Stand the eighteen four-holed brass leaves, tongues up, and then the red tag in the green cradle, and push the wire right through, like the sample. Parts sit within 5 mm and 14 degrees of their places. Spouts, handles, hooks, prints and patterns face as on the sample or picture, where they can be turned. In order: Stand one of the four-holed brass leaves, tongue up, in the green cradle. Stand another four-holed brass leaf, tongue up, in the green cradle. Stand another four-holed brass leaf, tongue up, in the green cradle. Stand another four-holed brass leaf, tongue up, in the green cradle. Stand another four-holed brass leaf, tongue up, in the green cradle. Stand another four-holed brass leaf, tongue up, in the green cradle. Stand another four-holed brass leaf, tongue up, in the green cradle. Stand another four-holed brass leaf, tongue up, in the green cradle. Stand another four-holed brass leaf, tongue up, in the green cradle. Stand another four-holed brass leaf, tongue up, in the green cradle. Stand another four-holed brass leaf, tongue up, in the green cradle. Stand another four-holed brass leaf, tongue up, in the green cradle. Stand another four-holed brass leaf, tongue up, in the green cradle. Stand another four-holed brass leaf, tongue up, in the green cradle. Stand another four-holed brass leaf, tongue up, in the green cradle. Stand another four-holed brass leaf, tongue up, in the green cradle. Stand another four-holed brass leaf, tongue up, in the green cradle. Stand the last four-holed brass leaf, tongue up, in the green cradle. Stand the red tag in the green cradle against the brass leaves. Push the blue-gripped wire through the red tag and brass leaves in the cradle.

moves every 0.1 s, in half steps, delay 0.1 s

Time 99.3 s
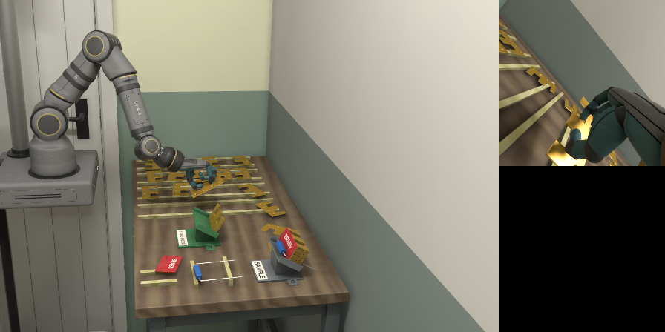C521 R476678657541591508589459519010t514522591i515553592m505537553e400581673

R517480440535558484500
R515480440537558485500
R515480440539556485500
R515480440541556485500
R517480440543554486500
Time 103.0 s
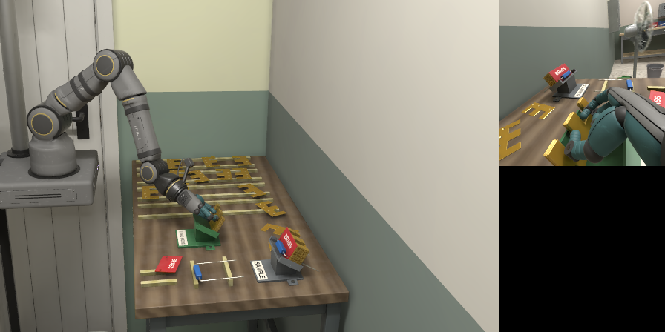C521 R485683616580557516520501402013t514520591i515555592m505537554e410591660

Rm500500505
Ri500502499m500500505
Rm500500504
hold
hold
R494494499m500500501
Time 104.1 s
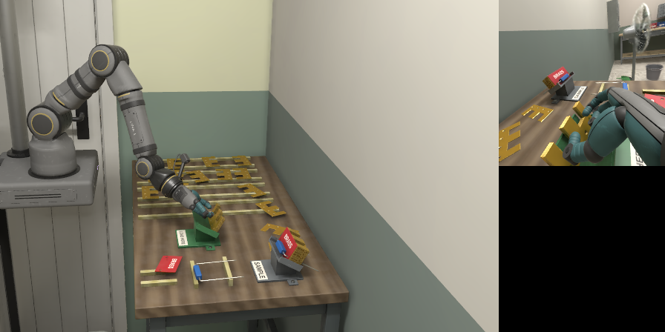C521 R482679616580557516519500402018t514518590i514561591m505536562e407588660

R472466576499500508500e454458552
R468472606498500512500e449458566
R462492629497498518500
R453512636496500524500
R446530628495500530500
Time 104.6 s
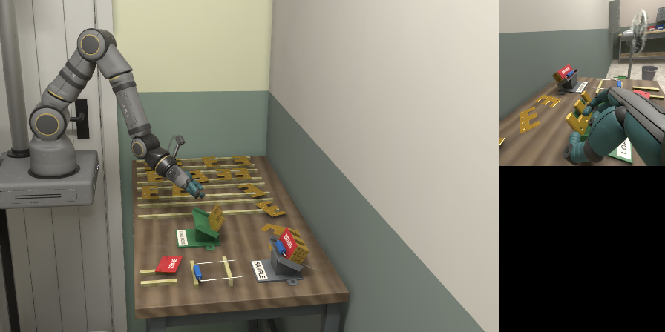C521 R474674636575564516520501402018t514518590i514561591m505536562e397579670

R444536616494500533500
R443534597493500535500
R444532585493500537500
R443530575493500539500
R442530571494500542500
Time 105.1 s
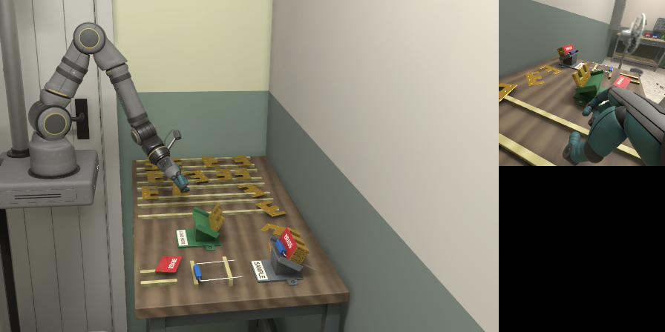C521 R461681660557582512519501402018t514518590i514561591m505536562e390576682

R436530570494500544500
R428530572493500548500
R417534574490500555500
R411534575489500559500
R417532566490500555500
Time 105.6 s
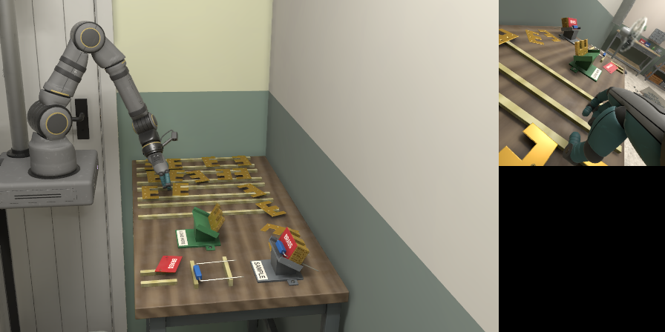C521 R444689676525597506519501402018t514518590i514561591m505536562e387576686

R429526552494500546500
R451518532496500532500
R473510515496500520500
R489504506
hold
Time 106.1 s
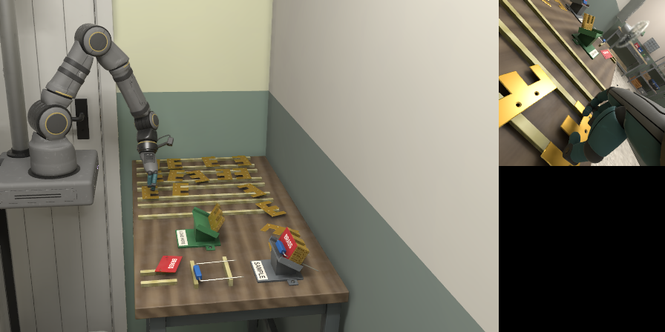C521 R431693685498600501519501402018t514518590i514561591m505536562e390579689

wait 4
R502500498
hold
hold
R502504498
R502508498502502500500
R503512496
R503514496
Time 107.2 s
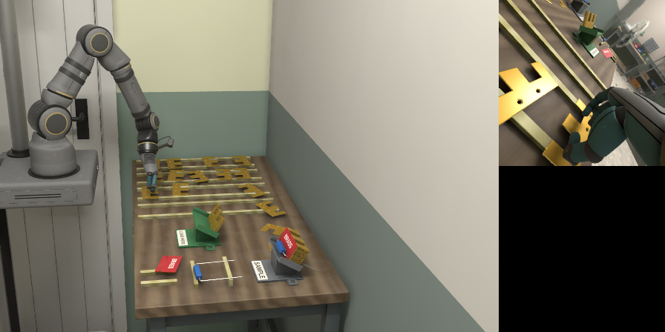C521 R431695685497600501518502402018t514518590i514561591m505536562e391579689

R500514498
R500512500
R500508500
hold
hold
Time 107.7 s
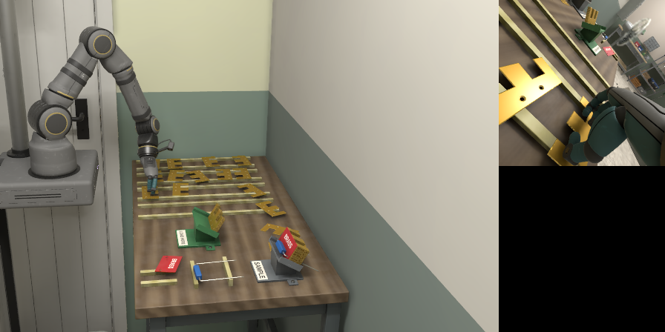C521 R431697685497600501518502402018t514518590i514561591m505536562e393581691

hold
Rt500505500i500495500
hold
hold
Ri500495500
Rt500501500
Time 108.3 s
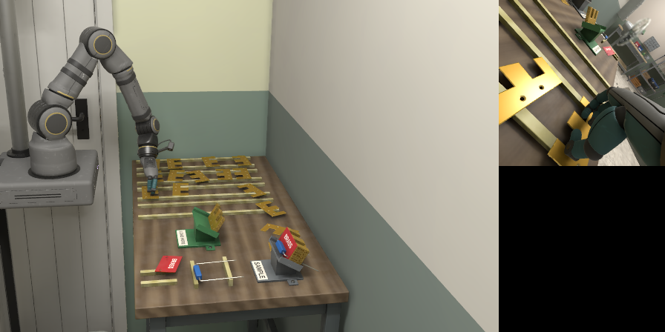C521 R431697685497600501518502402011t514522590i514556591m505536562e393581691

Rt500502500i500495500
Rt500499500i500499500
Rt500502499i500498499m500500499
Rt501504498i501496498m500500497
Rt501503499i501498499
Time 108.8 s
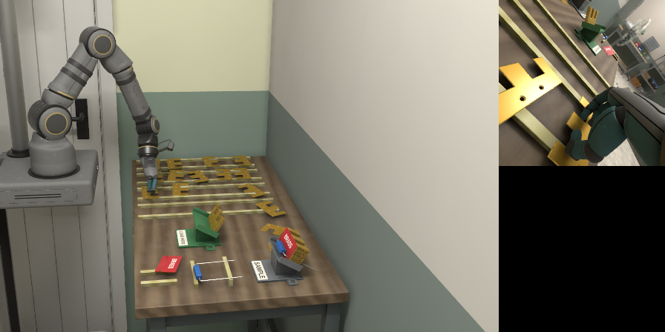C521 R431697685497600501518502402010t514522591i515554592m505536562e393581691

R502498498t501505498i501495498m500500497
R502494498i501494498m500500497
R502488498t500506498i501493498
R500480498
R500476498t500507497i501493496m500500497
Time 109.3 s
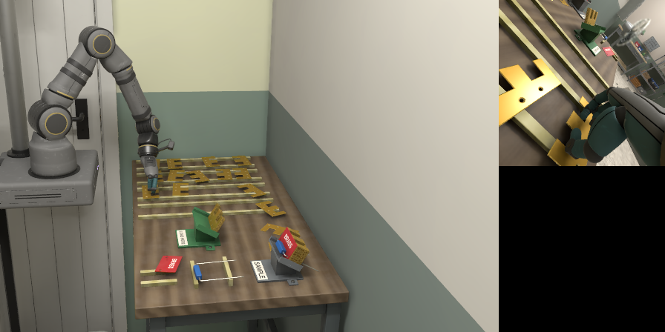C521 R431696685497600501518502402009t515523591i515554592m505536557e392580690

R500474498
R500476498
R500480498i501493497m500501498
R500488500
R500494500
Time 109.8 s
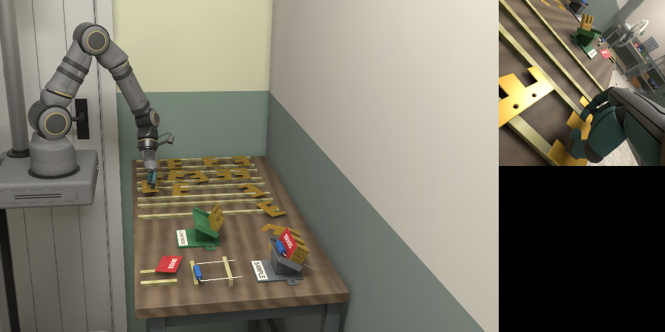C521 R431691685497600501518502402010t514523591i515554592m505537554e389578688

hold
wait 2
R503498494500500498500
R508496491501500496500
R518490477502500490500
R529482463503500484500
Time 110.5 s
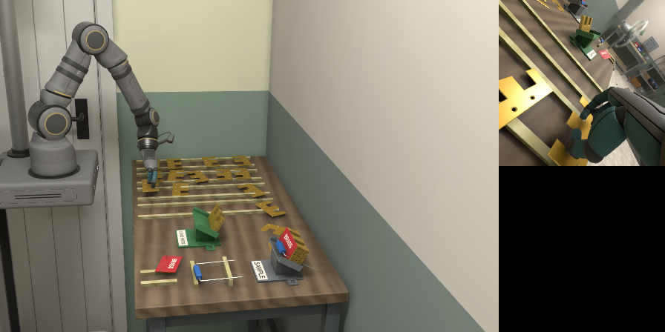C521 R431691684498600502518502402010t514523591i515554592m505537553e388577687

R545472443504502476500
R556466427505502470500
R564460416507502465500
R567460411505500462500
R569458411505500462500
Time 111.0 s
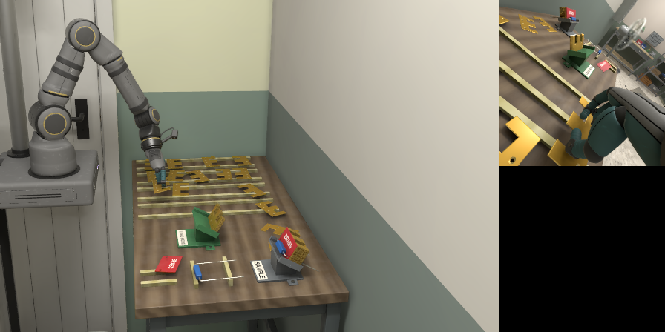C521 R443684670519598505518502402010t514523591i515554592m505537553e385574681

R567460413505500462500
R564464418507500465500
R559468423506500469500
R555470431505500470500
R550472436503502472500
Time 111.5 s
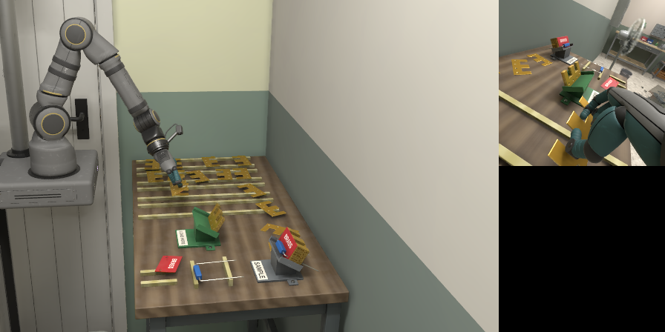C521 R458676652543590510518502402010t514523591i515554592m505537553e383572675

R547474442505502474500
R543478445504502476500
R540480446504500478500
R540482450502500478500
R540484450502500478500
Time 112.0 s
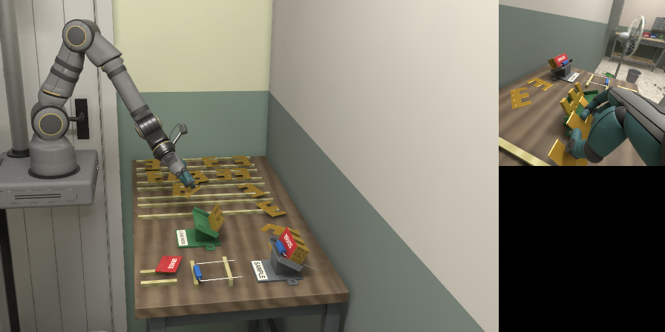C521 R468670639559580512518502402010t514523591i515554592m505537553e386573673

R540488450504500478500
R542494447504500478500
R545502445504500476500
R547510442505500474500
R550516438505500472500
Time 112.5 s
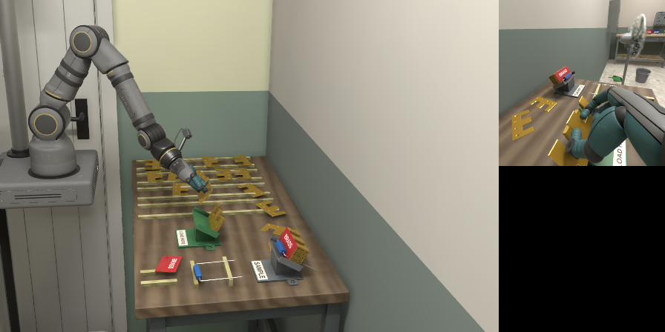C521 R478669628572568514518501402010t514523591i515554592m505537553e393576667

R547516442505500474500
R540516450504500478500
R527510466503500486500
R516506479501500492500
R508500491501500496500
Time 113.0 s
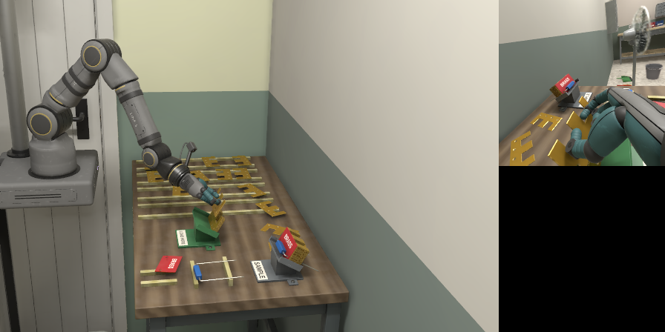C521 R487672617582556516518502402010t514523591i515554592m505537553e403584658

hold
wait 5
R500500502
hold
hold
hold
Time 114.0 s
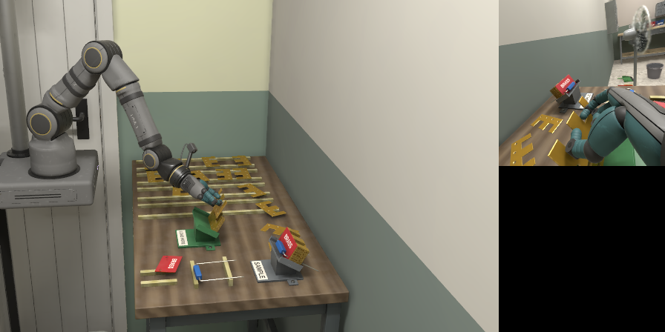C521 R488672617582554516518502402010t514523591i515554592m505537553e403585657

R498504500
R496512497500502500500
R492524497
R490534498
R488538498
R488538498
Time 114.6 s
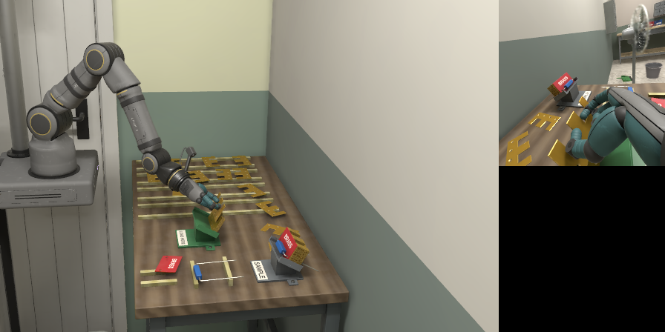C521 R487675616583554515517502401010t514523591i515554592m505537553e405586657

R492532499
R494524499
R496516499
Rt501505498i501494497
R498504500t500502499i500498499
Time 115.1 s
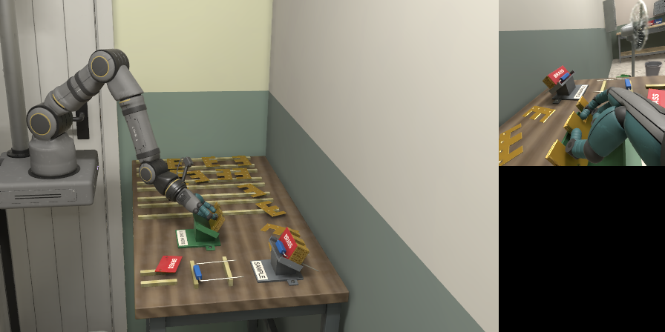C521 R485682616583554515517502401010t514523591i515554592m505537553e408590655

Rt500499500i500501500
Rt500498500i500502500
Rt500497500i500502500
Rt499494501i499507500m500499503
Rt499497500i499506500m500500505
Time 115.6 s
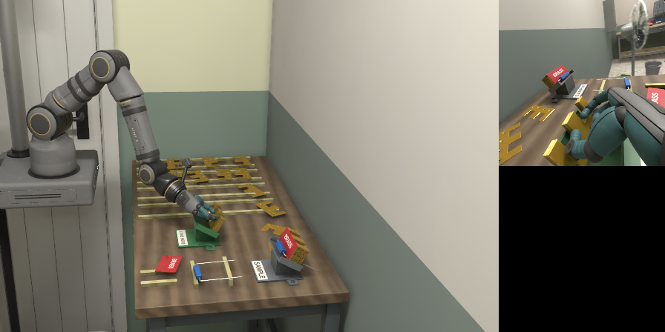C521 R484683616583554515517502401012t514521591i515555592m505537553e409590655

Ri499504499m500500505
Rt500500499m500500505
Rm500500504
Rm500500503
Rm500500502
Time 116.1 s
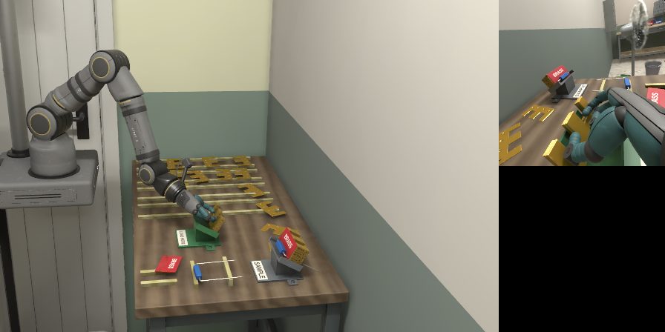C521 R484683616583554515517502401018t513518590i514561591m505537561e409590655

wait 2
R496494499
R490488498
R480480496
R476474498498498500500
R474470507492494501500
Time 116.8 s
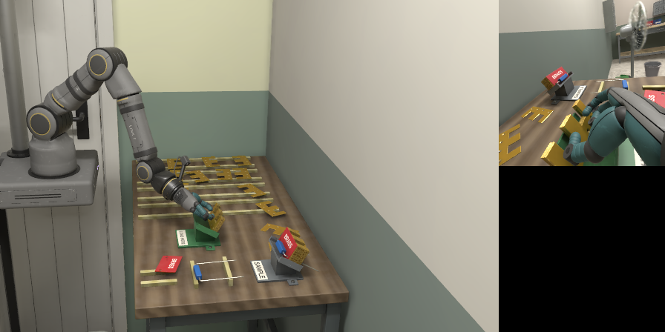C521 R482681616583554515517502401018t513518590i514561591m505537562e407589655

R478470520481488503500
R484472542464476506500e488480534
R487478561452466507500
R489488579439456509500
R488496589435448510500
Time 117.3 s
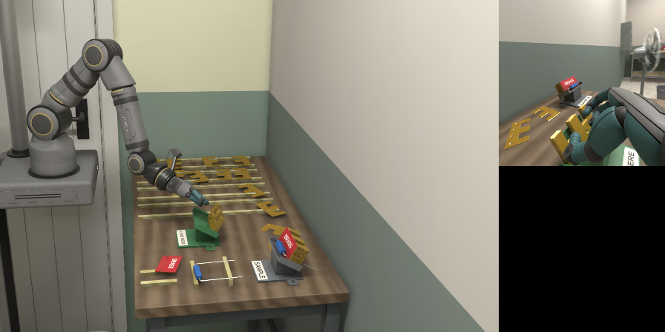C521 R478675624578561515533480408018t513518590i514561591m505537562e403584659

R489506594433442512500
R487510595433438512500
R489514596435436512500
R489516596437434513500
R489516596441432513500
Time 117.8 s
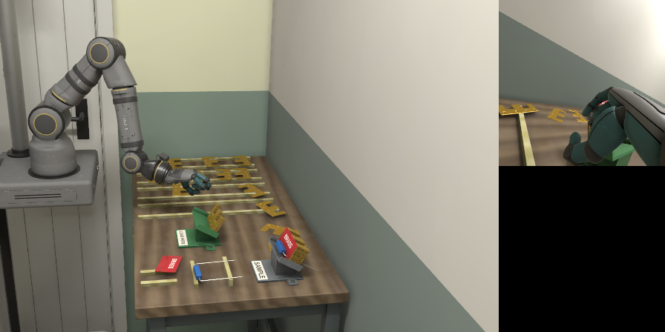C521 R474677644565575512569447451018t513518590i514561591m505537562e404584667

R487516595445430514500
R489516596446426515500
R489516596448424515500
R489516596452424518500
R487516595454422518500
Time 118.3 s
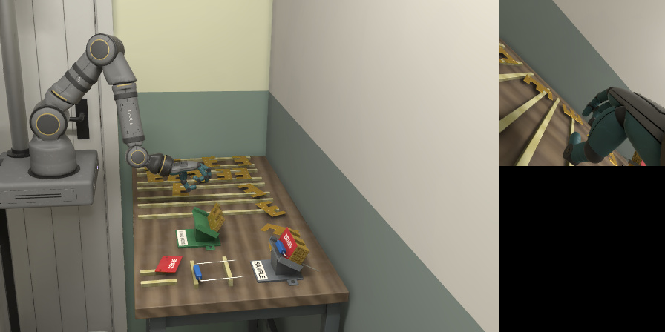C521 R471681666550586510584449519018t513518590i514561591m505537562e402583672

R487516593458420519500
R489518594460418517500
R489518594464418518500e500504524
R489518594466420518500e505510529
R487518593470418519500e512518535
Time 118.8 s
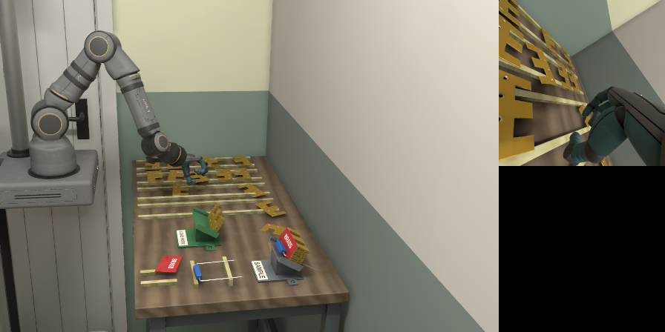C521 R468685687533594507558474577018t513518590i514561591m505537562e400581677

R487520593472418519500
R487522591476416520500
R487524591478414522500
R488524589482416521500
R488522585484420521500
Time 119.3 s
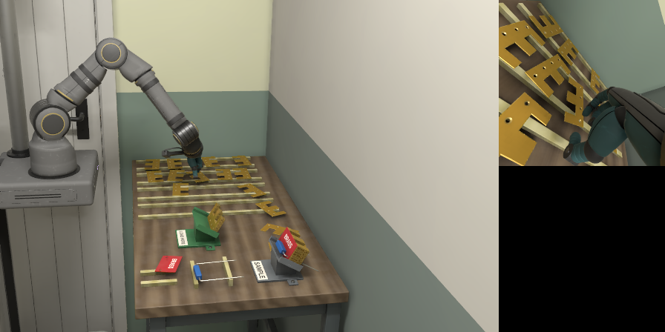C521 R465690708515599503500497600018t513518590i514561591m505537562e404588685

R489518571489434516500
R492514553494448513500
R496508534498468510500
R499504518499482506500
hold
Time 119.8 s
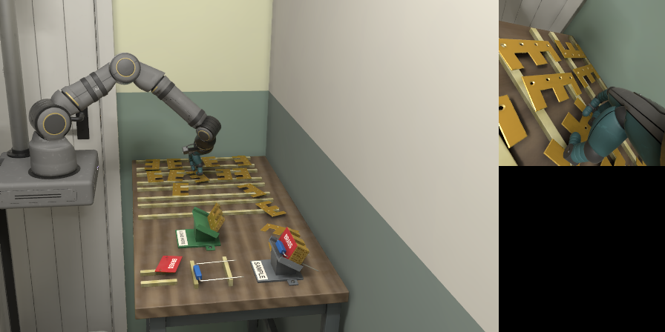C521 R462694721503600500459501591018t513518590i514561591m505537562e411600694

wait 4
R500498498
hold
hold
R500502498
R498506498500498500500
R499512496
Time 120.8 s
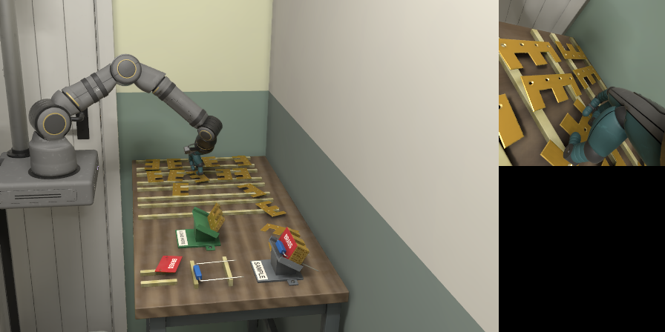C521 R462694721503600500457501590018t513518590i514561591m505537562e411601694

R499514496
R500514498
R500512498
hold
hold
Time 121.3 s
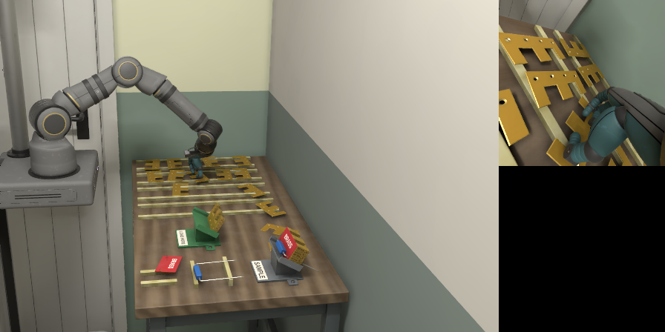C521 R462697721503600500457502590018t513518590i514561591m505537562e412603694

hold
Rt501505500i501495500
hold
Ri501495500
R500500500i500495500
Rt500501500i500495500
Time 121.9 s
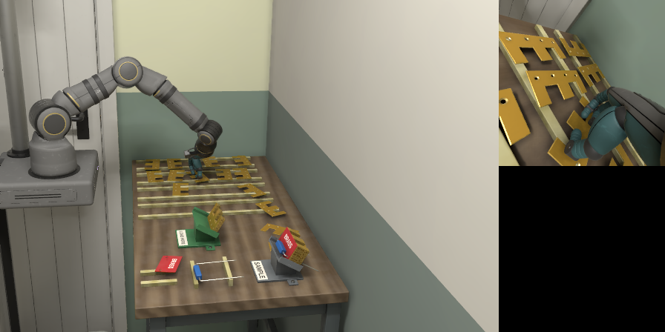C521 R462697721503600500457502590011t514522590i515556591m505537562e412603694

Rt500502500i500495500
Rt500500499i500499499
Rt500503498i500498498m500500498
R500500498t500505497i501495497m500500497
Rt500505498
R500496498t500506498i501493497m500500497
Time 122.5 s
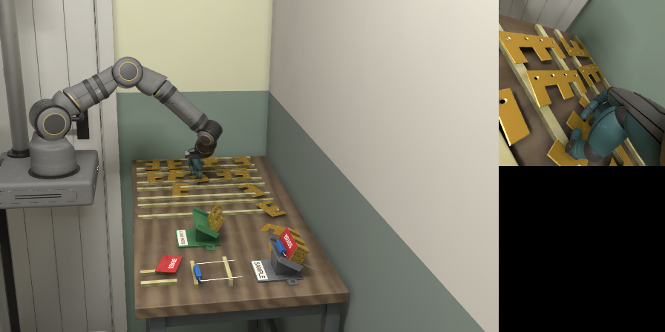C521 R462697721503600500457502590010t514523590i515554591m505537561e412603694

R500492498
R500486498m500500497
R500480498
R500476498
R500474500m500500498
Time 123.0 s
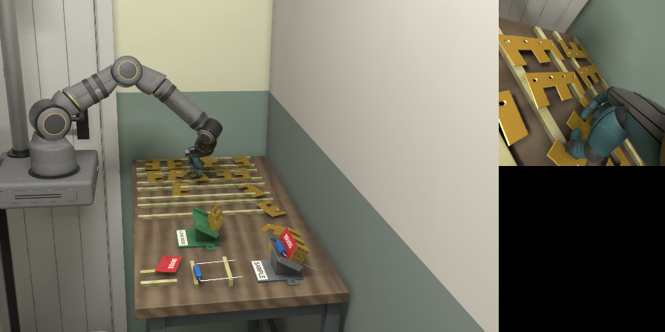C521 R462695721503600500457502590010t514523591i515554591m505537557e412602694

R500476500
R500480500
Rm500501498
R500492498
hold
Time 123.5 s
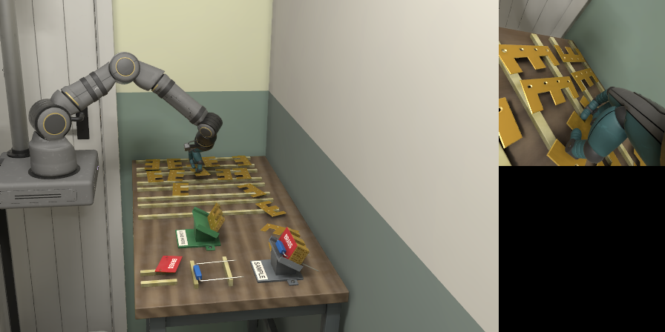C521 R462691721503600500457502590010t514523591i515554591m505537554e410600694

hold
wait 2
R501498494500504498500
R503496484501514496500
R505492470503526492500
R508488457506540491500
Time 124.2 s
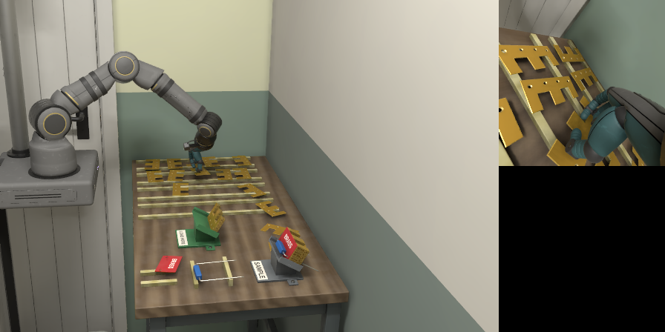C521 R462690720504600500459502591010t514523591i515554591m505538553e410599693

R510482443506550487500
R514480433509558485500
R515480430509562485500
R515480430513564486500
R515480430513566486500
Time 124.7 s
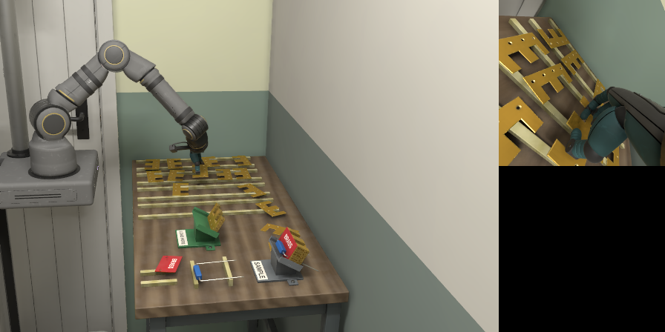C521 R465687708514599502496499600010t514523591i515554591m505538553e405589687

R515480430515564486500
R515482430517562487500
R513482431519560487500
R513482431519560487500
R515482432521560488500
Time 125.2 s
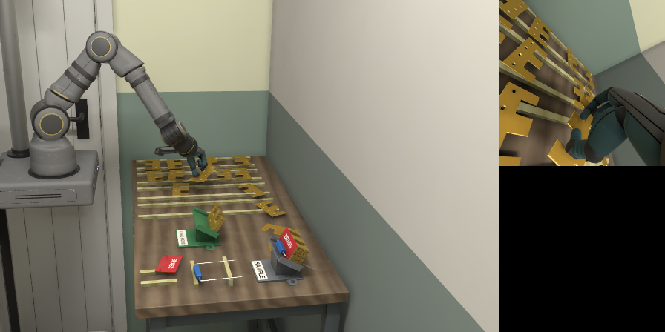C521 R469683693525597504543485589010t514523591i515554591m505538553e399582679

R515482432523560488500
R515482432525560488500
R515482432525560488500
R517482430527560489500
R517482430530560489500
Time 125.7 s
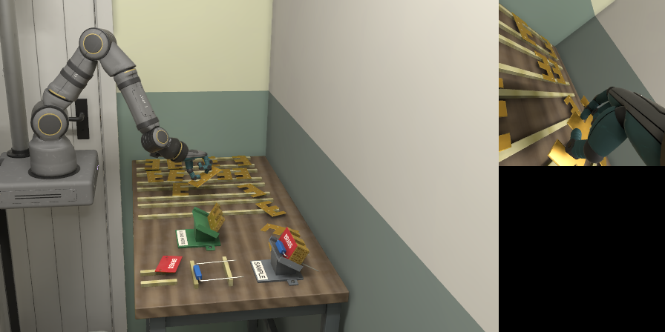C521 R472679678537593507575466557010t514523591i515554591m505538553e397579674

R515482428533558488500e507504497
R515482430533558488500
R515482428534558490500
R517482430536556490500
R515484428538556491500
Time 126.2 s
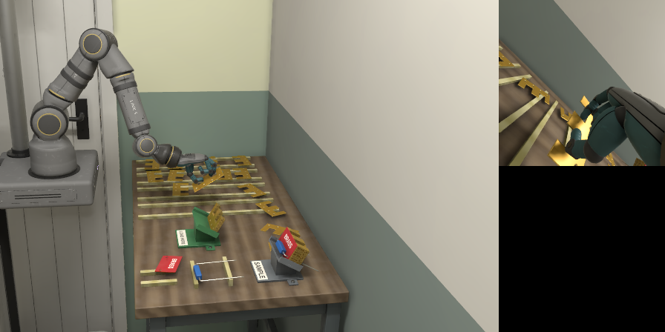C521 R476675663548587510587451509010t514523591i515554591m505538553e398579673

R515484430539554489500
R515482430540554491500
R517482430542552492500
R517482428544552492500
R517484430545550490500
